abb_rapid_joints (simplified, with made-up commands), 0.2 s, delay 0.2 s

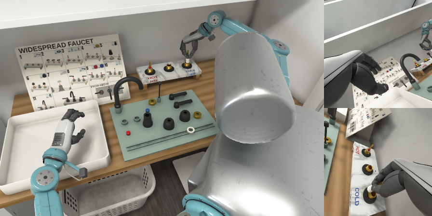R joints 89 82 -62 84 96 -69 -15, 525 -512 141, 0 1 -100, 96 28 0, 0, tips 15 39 123, 20 49 124, 3 58 126. L joints 49 43 -34 98 126 -29 -57, 588 109 148, 35 -78 -52, -37 39 -84, 40, tips 15 -19 124, 21 -75 125, 4 -74 125. Torso joints 229. Base. Camera 81 375 709, 40 -60 -69, -82 -57 2
T_ROB_R: MoveAbsJ [88.6,81.8,-61.8,84.4,96.0,-69.5,-14.7], v10, fine, tool0;
T_ROB_R: g_MoveTo 0.0;
T_ROB_R: Set_thumb [15.0,39.0,123.3];
T_ROB_R: Set_index [20.5,49.5,124.2];
T_ROB_R: Set_middle [2.7,57.6,125.7];
T_ROB_L: MoveAbsJ [48.5,42.5,-34.0,98.5,125.8,-29.1,-56.7], v10, fine, tool0;
T_ROB_L: g_MoveTo 40.2;
T_ROB_L: Set_thumb [15.0,-19.2,124.5];
T_ROB_L: Set_index [21.1,-74.6,125.2];
T_ROB_L: Set_middle [4.3,-74.3,125.1];
Set_torso [228.8];
Set_base [0.0,0.0,0.0];

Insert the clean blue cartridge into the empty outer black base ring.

T_ROB_R: MoveAbsJ [92.0,79.5,-66.4,77.7,95.4,-68.2,-17.0], v150, fine, tool0;
T_ROB_R: Set_thumb [16.7,55.3,116.7];
T_ROB_R: Set_index [20.5,42.1,120.7];
T_ROB_R: Set_middle [4.5,46.4,120.3];
T_ROB_L: MoveAbsJ [48.5,42.5,-34.0,98.4,125.8,-29.2,-56.8], v10, fine, tool0;
T_ROB_L: g_MoveTo 40.4;
T_ROB_L: Set_thumb [14.5,-18.7,124.2];
T_ROB_L: Set_index [21.1,-74.7,125.2];
T_ROB_L: Set_middle [4.3,-74.7,125.1];
Set_base [-0.1,0.0,0.0];
